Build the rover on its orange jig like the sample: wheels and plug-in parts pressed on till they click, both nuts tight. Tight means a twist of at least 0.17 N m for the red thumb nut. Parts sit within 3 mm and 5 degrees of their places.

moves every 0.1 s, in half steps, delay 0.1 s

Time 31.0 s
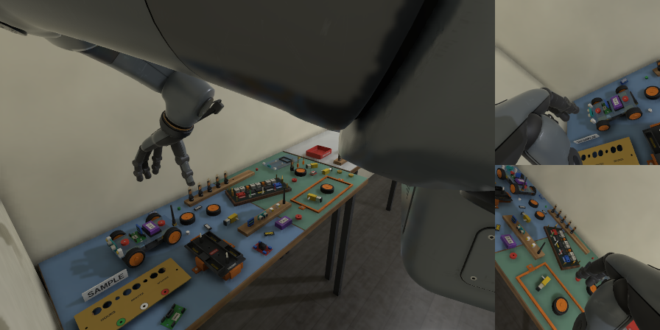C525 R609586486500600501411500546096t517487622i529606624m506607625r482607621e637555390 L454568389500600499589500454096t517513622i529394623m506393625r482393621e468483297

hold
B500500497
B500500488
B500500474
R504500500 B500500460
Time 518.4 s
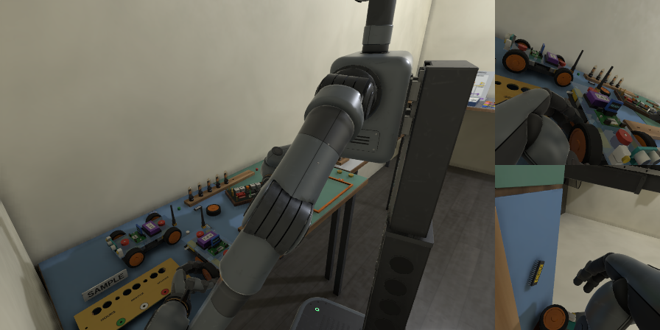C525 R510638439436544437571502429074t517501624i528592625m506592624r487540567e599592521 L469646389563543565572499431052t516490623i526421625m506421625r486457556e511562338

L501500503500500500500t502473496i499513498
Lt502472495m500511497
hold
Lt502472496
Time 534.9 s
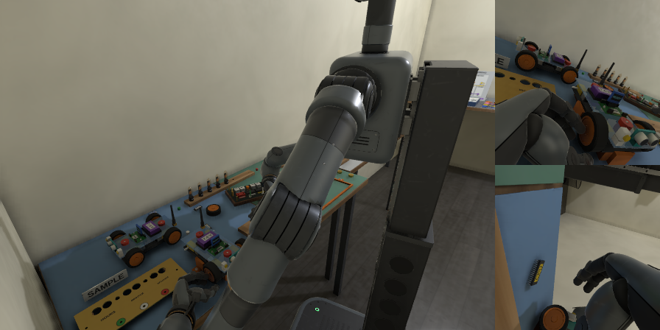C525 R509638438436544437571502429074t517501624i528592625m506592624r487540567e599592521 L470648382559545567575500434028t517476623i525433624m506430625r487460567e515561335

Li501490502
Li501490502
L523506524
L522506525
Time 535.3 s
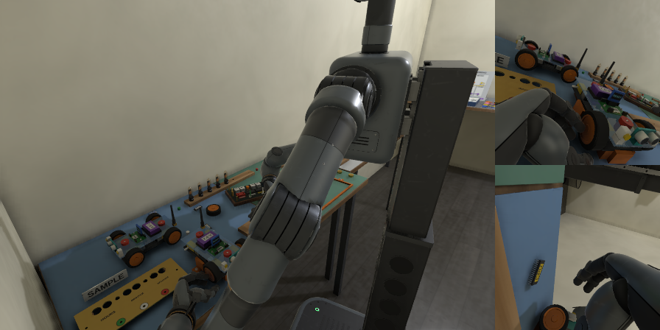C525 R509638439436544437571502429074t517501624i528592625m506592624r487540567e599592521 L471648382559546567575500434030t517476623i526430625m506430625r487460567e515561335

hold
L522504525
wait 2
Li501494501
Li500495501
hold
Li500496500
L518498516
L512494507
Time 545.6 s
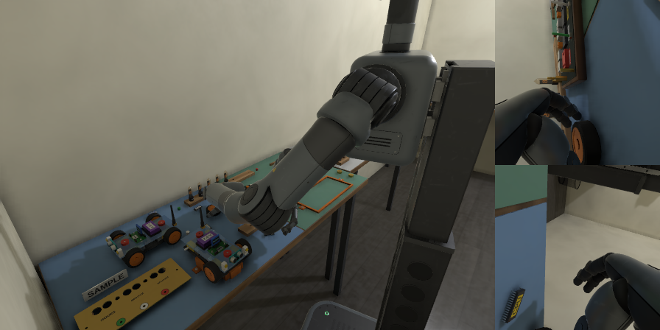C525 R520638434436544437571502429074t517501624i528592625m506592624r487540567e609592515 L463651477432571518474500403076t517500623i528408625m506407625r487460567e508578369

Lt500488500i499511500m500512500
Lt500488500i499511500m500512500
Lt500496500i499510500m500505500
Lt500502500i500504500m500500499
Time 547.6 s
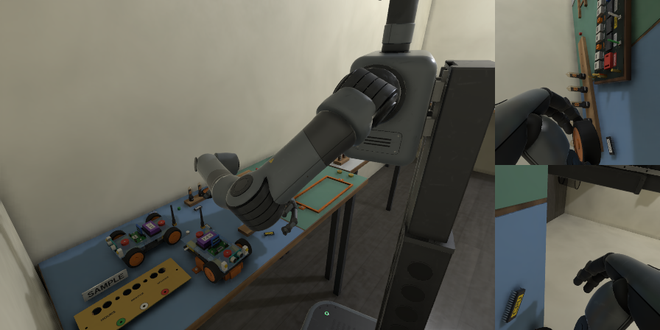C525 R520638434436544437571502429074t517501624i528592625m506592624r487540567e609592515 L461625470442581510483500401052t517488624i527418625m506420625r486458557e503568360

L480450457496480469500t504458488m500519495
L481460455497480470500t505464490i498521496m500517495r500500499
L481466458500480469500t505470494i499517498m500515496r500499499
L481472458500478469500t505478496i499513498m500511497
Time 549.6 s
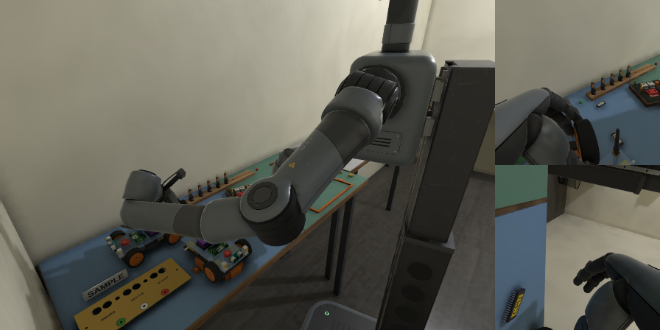C525 R520638434436544437571502429074t517501624i528592625m506592624r487540567e609592515 L445616422540587528556500417051t517487624i527417625m506422625r486457556e510563344

L485554453519478477500t502478497m500509498
L486564454519480477500t503477496i499514498
L489580460516484482500m500510497
L490588470513488487500t503477496
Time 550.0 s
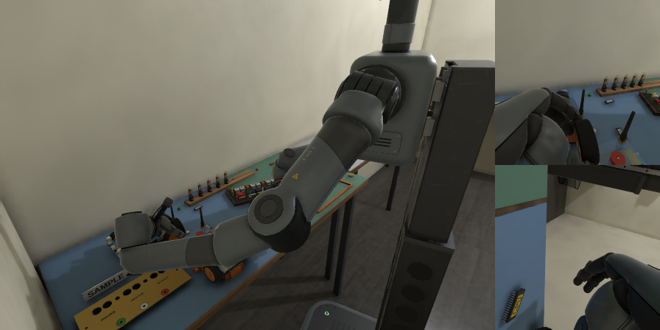C525 R520638434436544437570502429074t517501624i528592625m506592624r487540567e609592515 L442628413549574546568500427051t516487624i527417625m506422625r486457556e513570347

L495576485507492493500
L499554494t503478496
L499528497
hold
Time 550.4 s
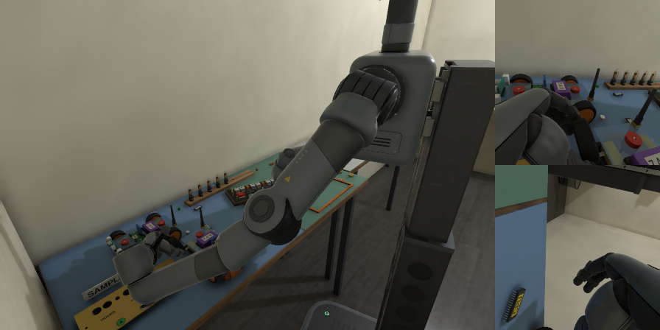C525 R520638434436544437570502429074t517501624i528592625m506592624r487540567e609592515 L441641410550569553572501431047t517484623i527415624m506427624r486457556e512575357

Lt501486498i499515499
Lt501492500i499513500m500497501
Lt500496500i499511500m500495501
L503502499494500506500t501498500i499510500m500494501
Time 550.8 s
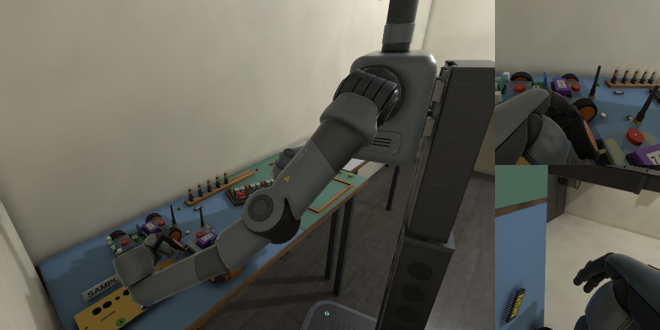C525 R520638434436544437571502429074t517501624i528592625m506592624r487540567e609592515 L441642410549569552572501431045t517484623i527413624m506430623r486457556e511576358

L501500498489498510500t501498500i499509500m500496501r500501501
L503498495485498512500t501495500i499512500m500499501
L505498496484498514500t501489499i499514500m500503500
L506498494483498516500t501480497i499517499m500507498
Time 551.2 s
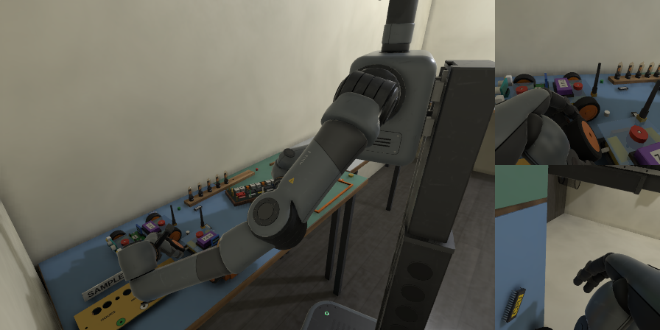C525 R520638434436544437570502429074t517501624i528592625m506592624r487540567e609592515 L440642409544576548573501432049t517486624i527415625m506426624r487458557e513575354

L508500495483498516500t501479496m500507498
L508502495482498514500t502482497m500504499
L507502497483498513500t503487498i499515499m500499500r500499499
L509504501485498512500t503491499i499513499m500497501
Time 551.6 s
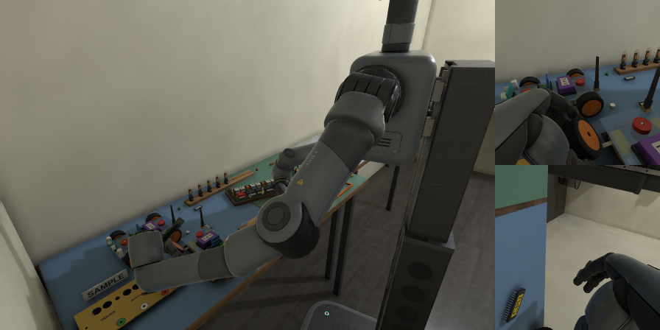C525 R520638434436544437571502429074t517501624i528592625m506592624r487540567e609592515 L441642408534586539574500433043t516483623i527414625m506433622r487458557e517573346

L508504503487498513500t502494499i499511499m500495501
L506502501488498511500t502495500
L506502501488498511500t501495500i499509500m500497501
L506502501489498510500t502492500i499510500m500499501r500501501
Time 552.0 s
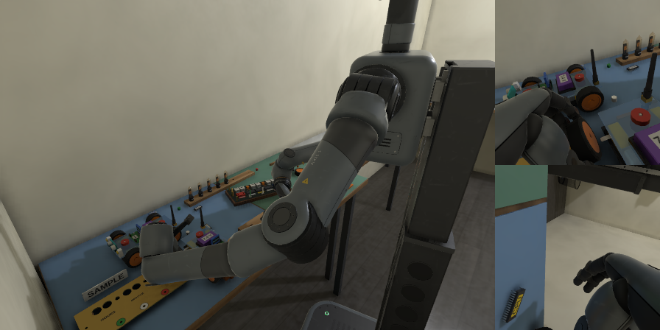C525 R520638434436544437571502429074t517501624i528592625m506592624r487540567e609592515 L442643408526592530576500434048t517487623i527416624m506428623r486457556e519571341

L506502501489498510500t502487499i499511500m500502500
L508504503489498510500t502482498i499513499m500504499e506492487
L508504503489498510500t502481497m500504498e506492487
L506504501489498510500t502484498i499513499r500499499
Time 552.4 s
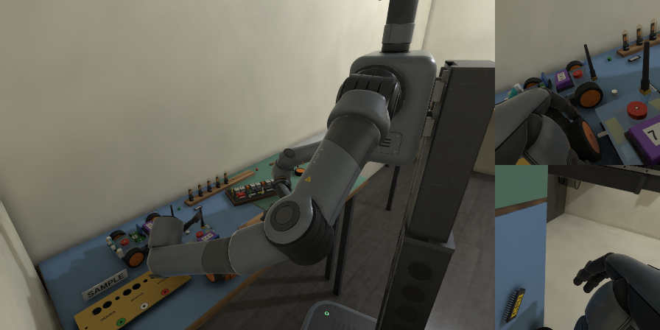C525 R520638434436544437571502429074t517501624i528592625m506592624r487540567e609592515 L443644408518596523577501436046t516486624i527416625m506430623r487458557e520568338

L506504501490498508500t502487498i499512499m500499500
L503500502494498506500t503490499i499511499m500498501
L502500501t503491499i499510499m500497501
Lt502492499
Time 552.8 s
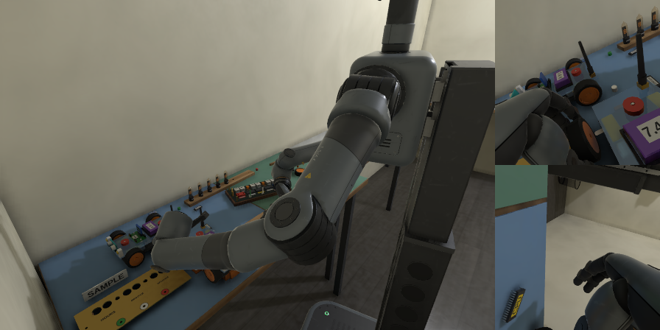C525 R520638434436544437571502429074t517501624i528592625m506592624r487540567e609592515 L444645408513598518577501437046t517486624i527415625m506430623r486457556e520566336

Lm500498501
Lt501490499i499511499m500499500
Lt501487499m500501500
L501500503498500503500i499512500
L501500506493500507500t502487499
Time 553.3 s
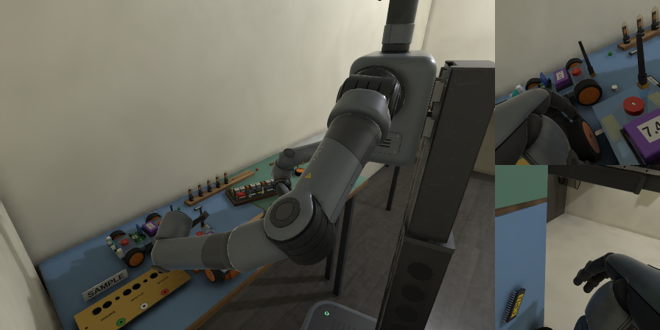C525 R520638434436544437571502429074t517501624i528592625m506592624r487540567e609592515 L444645408513598518577501437048t517486623i527416624m506428623r486457556e520566336

L501500506489500510500i499511500
L503500507489498510500
L503498507490498508500i499512499
L504498505493500507500
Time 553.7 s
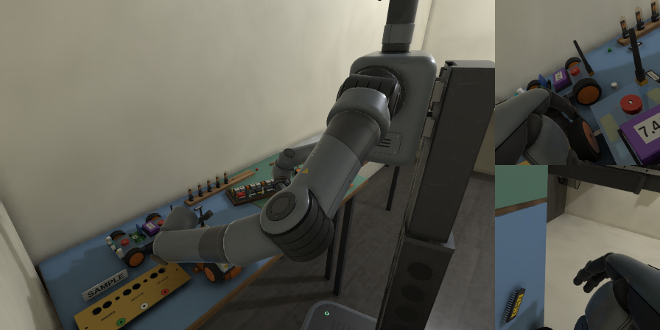C525 R520638434436544437570502429074t517501624i528592625m506592624r487540567e609592515 L444645409507599511578502437047t516485624i527415625m506429623r486457556e518563335

L502500501495500504500
hold
hold
Lt503489499i499511499
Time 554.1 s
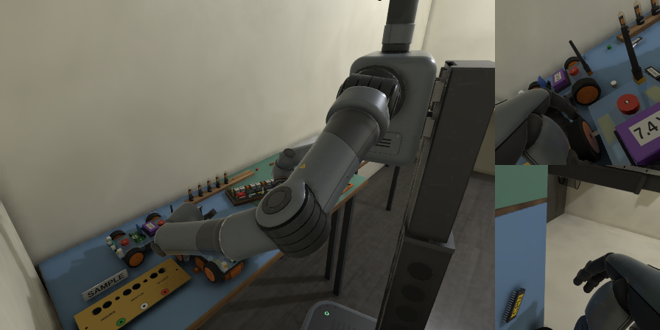C525 R520638434436544437571502429074t517501624i528592625m506592624r487540567e609592515 L444645409503600507578502437047t516486624i527416625m506429623r486457556e517561335

hold
L501498503
L502500504500496500500t501490499i499510499
L503500502m500499500e507508500
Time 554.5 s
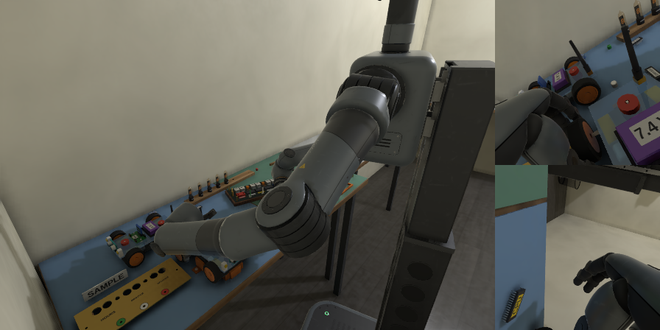C525 R520638434436544437571502429074t517501624i528592625m506592624r487540567e609592515 L444645410504600507578502437047t517486624i527416625m506429623r486457556e517561335

L503498502e512514500
L505498503t502491499e512514500
L505500503e512512500
L505500503i499511499e511512502
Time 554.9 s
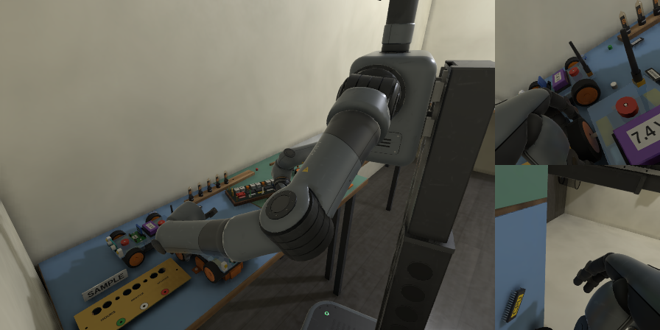C525 R520638434436544437571502429074t517501624i528592625m506592624r487540567e609592515 L445645410503600507579502439048t517486624i527416625m506428623r486457556e519563335

L504500505t502489499m500501500e511512502
L502500504t501487499i499511500e508512503
L502500504e506510501
Lt502488499e504506500
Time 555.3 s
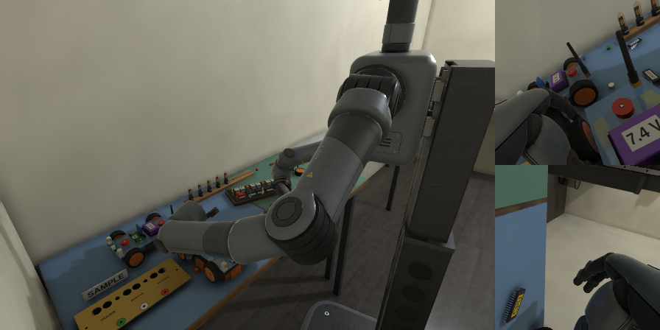C525 R520638434436544437571502429074t517501624i528592625m506592624r487540567e609592515 L446645411503600507579502439047t517486624i527416625m506429623r486457556e521565335

L502500501
hold
Lt502487499i499512499
Lt502487498
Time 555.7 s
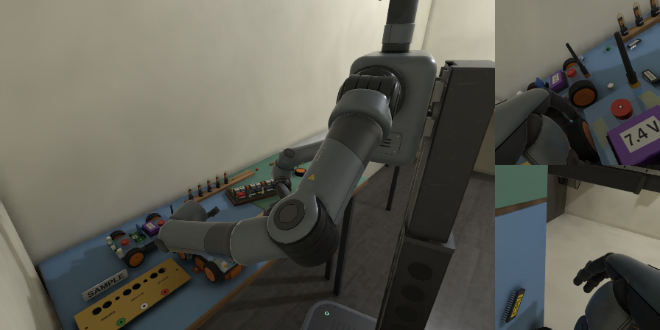C525 R520638434436544437571502429074t517501624i528592625m506592624r487540567e609592515 L446645411503600507579502439047t517486624i527416625m506429623r486457556e522566336

L501500503502502501500
L500500507502506504500i499511499
L501502510504508505500t502488499
L504502509506508506500i499510499
L505502508507508507500
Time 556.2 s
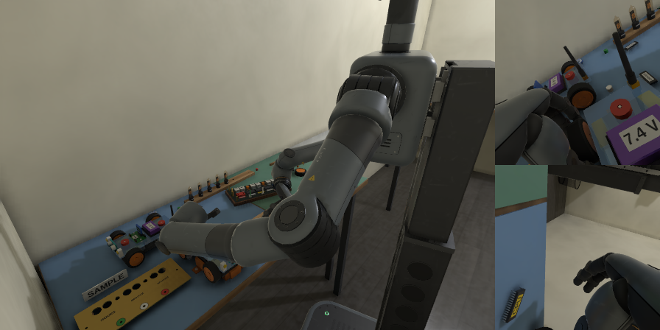C525 R520638434436544437571502429074t517501624i528592625m506592624r487540567e609592515 L446645412502600509577505436047t517486623i527416625m506429623r486457556e522567336

L505504508507504507500t502489499
L507504507506502506500m500499500
L509504508506502506500
L509504508503500502500t503490499i499509499
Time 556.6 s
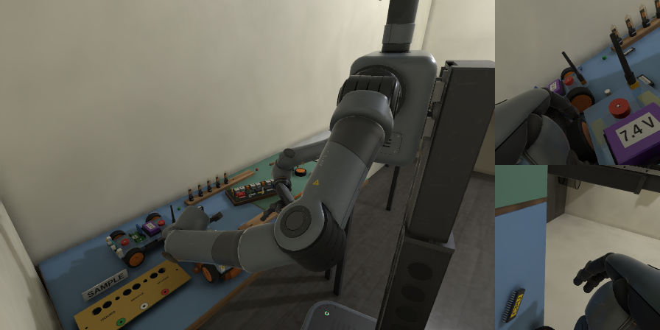C525 R520638433436544437571502429074t517501624i528592625m506592624r487540567e609592515 L446646413497599514574512434047t516486623i527416625m506429623r486457556e525569335

L507504507498500496500i499511499
Lt504488499m500501500
L506504506498502496500
Lt505489499i499510500
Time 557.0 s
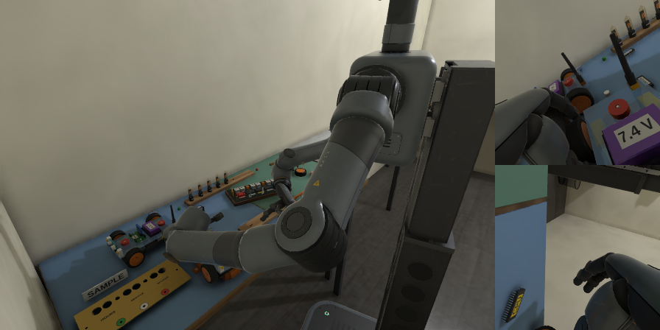C525 R519638433436544437571502429074t517501624i528592625m506592624r487540567e609592515 L446646414497599514574512434047t515486623i527416624m506428623r486457556e525569335

Lt505490499
Lt505491499i499509500m500499500
L507504507502500501500
L509504508507500504500t504490499i499511499
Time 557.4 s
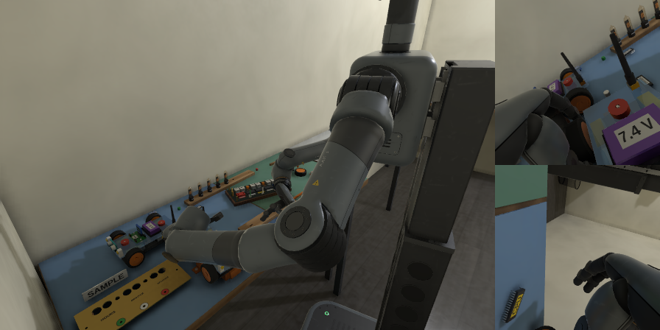C525 R520638433436544437571502429074t517501624i528592625m506592624r487540567e609592515 L446646414497599514574511433047t516486623i527416625m506429623r486457556e524569336

L512504507510500506500t504487499i499512499m500501500
L512504507509502508500t505485499i499512499m500502500
L511504509
L510504511498500496500t505487499i499511500
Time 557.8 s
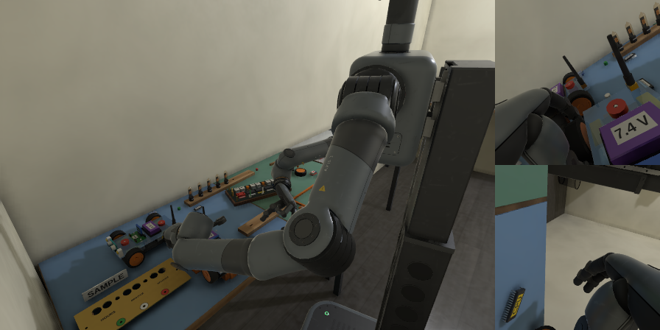C525 R519638433436544437571502429074t517501624i528592625m506592624r487540567e609592515 L447646414492598520573519434047t515486623i527416625m506429624r486457556e528571335

L509504512494500491500t505488499i499510500m500500499
L509504512490502489500t505490500m500499500
L508504510491502492500t506490499i499509499
L508504510t506488499i499511499m500501500
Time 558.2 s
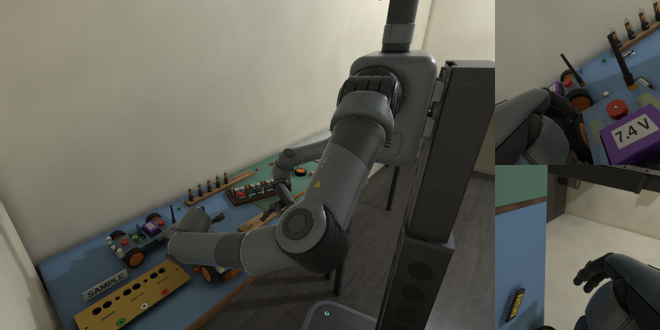C525 R519638433436544437571502429074t517501624i528592625m506592624r487540567e609592515 L447646414496599514574512434047t515486624i527416625m506428623r486457556e525569335

Lt506486498i499512499
L509504508499500497500
Lt506487498i499510499
Lt506488499
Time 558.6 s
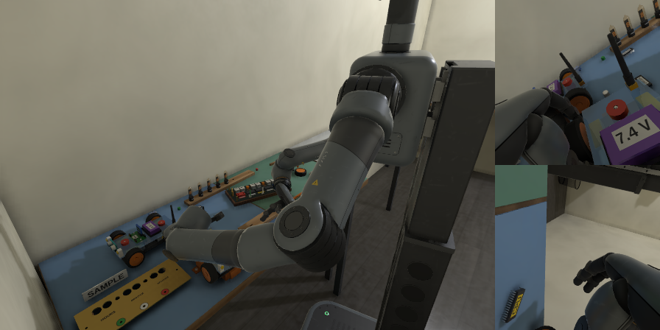C525 R519638433436544437571502429074t517501624i528592625m506592624r487540567e609592515 L447646414497599513574511434047t516486623i527417625m506429623r486457556e524569335

hold
L507502507t506489499m500500501
L502502504
L499502502
L497500501i499509500m500499500
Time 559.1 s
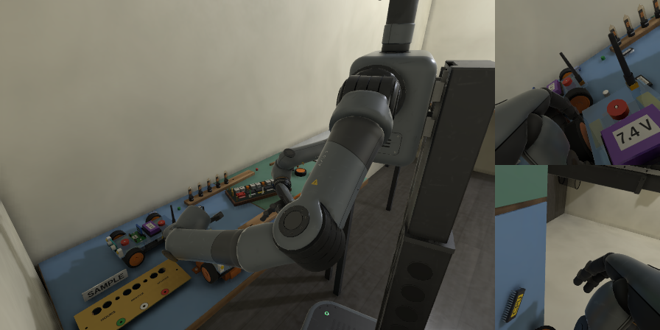C525 R520638433436544437570502429074t517501624i528592625m506592624r487540567e609592515 L446646414497599513574511433047t517487623i527417624m506429624r486457556e524569336

L497500501t504489500
Lt503490500i499508500m500498500
L499500502t502489499i499509499m500499500
Lt502485498i499511499m500501500
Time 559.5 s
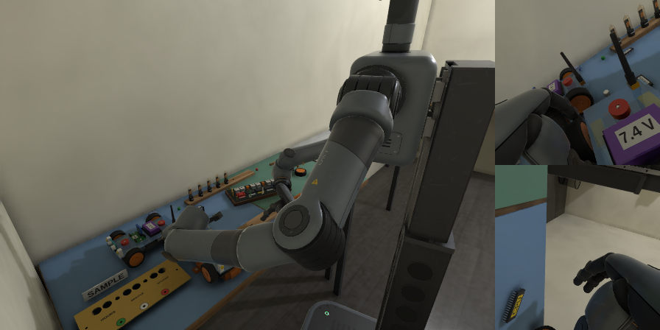C525 R520638434436544437570502429074t517501624i528592625m506592624r487540567e609592515 L446646414498599513574510433048t518487624i527417625m506428623r486457556e524569336

Lt502482497i499512499m500503499
Lt501491500i499506500m500501500
Lt500501500i500500501m500499500
Li500499500m500498500
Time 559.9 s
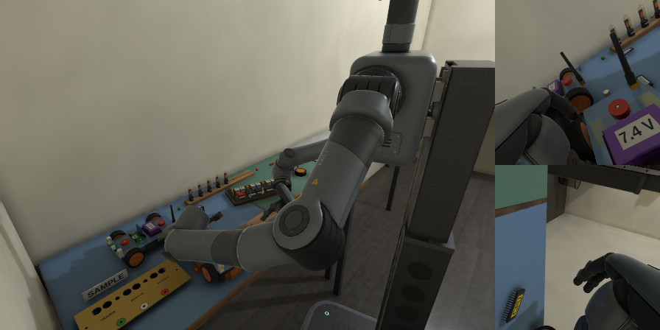C525 R520638434436544437570502429074t517501624i528592625m506592624r487540567e609592515 L446646414498599513574510433048t518487624i527417625m506429623r486457556e524569336

Lt501502500i500498500m500497500
Lt501502500m500497500
Lt501503500i500497500m500496500
L500500500t500507500i501492500m500487501r500502504
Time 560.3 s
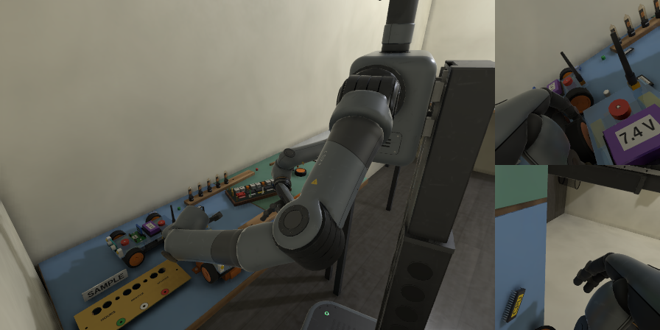C525 R520638434436544437570502429074t517501624i528592625m506592624r487540567e609592515 L446646414498599513574510433054t518490624i527414625m506426623r486457556e524569336

Lt499505500i501495500m500486501r500503506
Li500499500r500502507
Lt499501500i500502500r500501506
Li500502500
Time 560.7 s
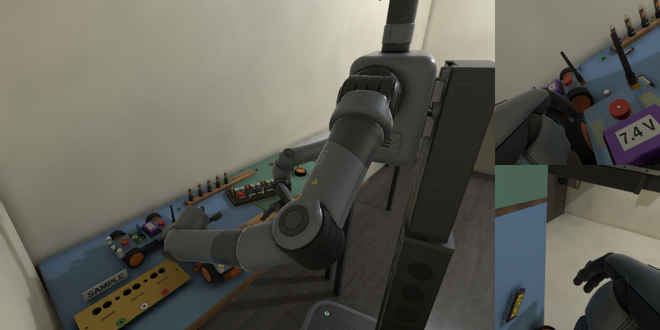C525 R520638434436544437570502429074t517501624i528592625m506592624r487540567e609592515 L446646414498599513574510433068t518495624i528409625m506412624r487460563e524569336

Lr500500502
Lr500500501
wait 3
L496500495503502495500
L489500491506504490500e495504508
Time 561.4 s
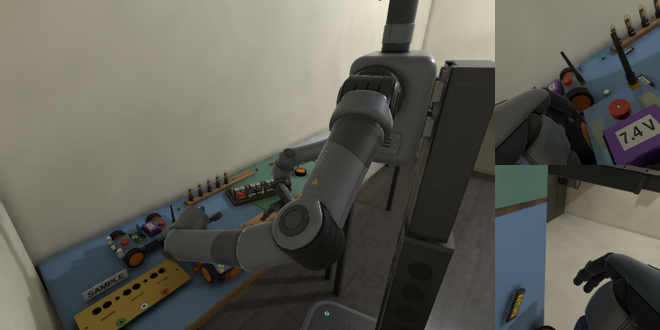C525 R520638434436544437571502429074t517501624i528592625m506592624r487540567e609592515 L446646414498599513574510433068t517496624i527411625m506412624r487460566e524569336

L486500489507504485500
L486500489507504485500
L487502487508506486500
L486500489508506486500
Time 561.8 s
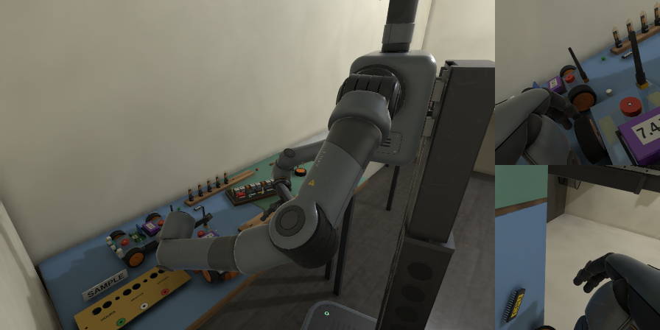C525 R520638434436544437570502429074t517501624i528592625m506592624r487540567e609592515 L444646412509598519572506431068t517496624i527411625m506412624r487460566e523570338

L487500490508504486500
L487500490508504486500
L490502486507506485500
L496502483507506485500
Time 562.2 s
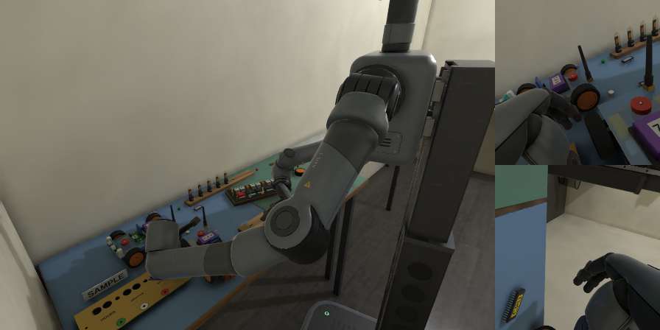C525 R520638434436544437570502429074t517501624i528592625m506592624r487540567e609592515 L441646410520595524570504429068t517496624i527411625m506412624r487460566e521573343

L510502476508504486500
L522502469508504486500
L526502466507504488500
L521502471505504489500
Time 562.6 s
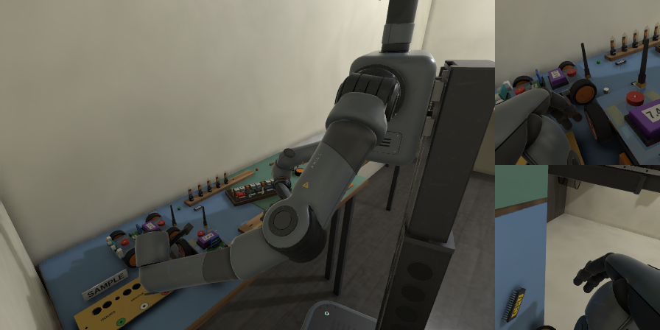C525 R520638434436544437570502429074t517501624i528592625m506592624r487540567e609592515 L444646404531591529568501426068t517496624i527411625m506412624r487460566e520574344

L512502484503502492500
hold
hold
L500500500
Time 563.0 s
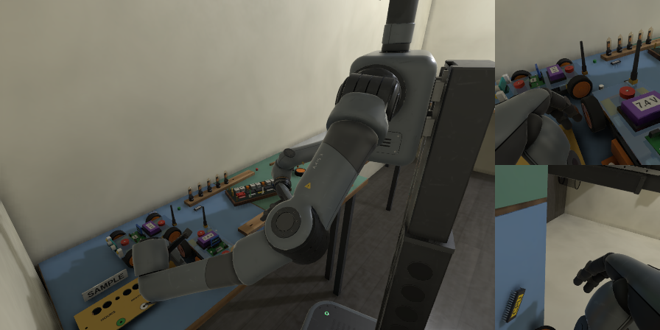C525 R520638434436544437571502429074t517501624i528592625m506592624r487540567e609592515 L446646401535589530567499425068t517496624i527411625m506412624r487460566e521574343

hold
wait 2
L501500498
hold
hold
